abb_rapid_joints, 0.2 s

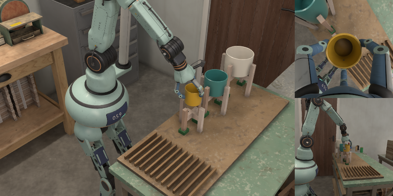R joints -13 2 126 27 28 58, 406 154 228, 27 31 -91, 40 -90 -18, 77, tips 0 -46 146, 40 24 146, -40 23 146. Torso joints 282. Base. Camera 1064 -888 1118, -53 59 -61, 75 66 -1
MoveAbsJ [-12.8,1.6,125.7,27.1,28.0,58.2], vmax, fine, tool0;
g_MoveTo 76.6;
Set_thumb [0.0,-46.4,146.2];
Set_index [40.3,23.7,146.4];
Set_middle [-39.7,22.8,146.3];
Set_torso [282.2];
Set_base [0.0,0.0,0.0];

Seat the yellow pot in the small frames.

MoveAbsJ [-12.8,1.8,125.8,27.4,27.7,57.9], vmax, fine, tool0;
g_MoveTo 61.7;
Set_thumb [0.0,-22.6,140.6];
Set_index [7.6,5.3,135.5];
Set_middle [-6.7,5.8,134.3];
